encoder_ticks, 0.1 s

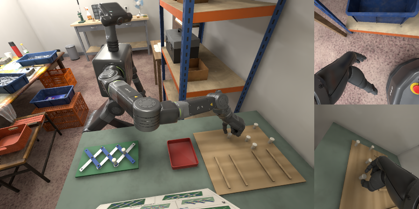R joints 102 58 -105 82 66 -55 51, 615 -407 891, 0 0 -100, 96 -29 0, 13, tips 14 27 124, 15 67 125, 6 43 73, -10 40 66, -22 39 59. L joints -2 42 -60 48 55 -7 65, 103 400 347, -26 -48 -84, -57 -62 54, 96, tips 15 12 123, 21 -106 124, 4 -106 125, -13 -107 122, -28 -104 102. Torso joints 238. Base. Camera 276 -845 1472, -2 76 -65, 100 -2 -6
3205,2704,855,2977,2803,1425,2631,13,14,27,124,15,67,125,6,43,73,-10,40,66,-22,39,59,2026,2525,1361,2595,2678,1967,2788,96,15,12,123,21,-106,124,4,-106,125,-13,-107,122,-28,-104,102,238,0,0,2048

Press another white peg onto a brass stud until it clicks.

3186,2702,853,2974,2790,1442,2642,14,15,27,124,16,67,126,6,43,74,-10,40,65,-21,39,59,2026,2525,1361,2595,2678,1968,2788,96,15,12,123,21,-106,124,4,-106,125,-13,-107,122,-28,-104,102,238,0,0,2048
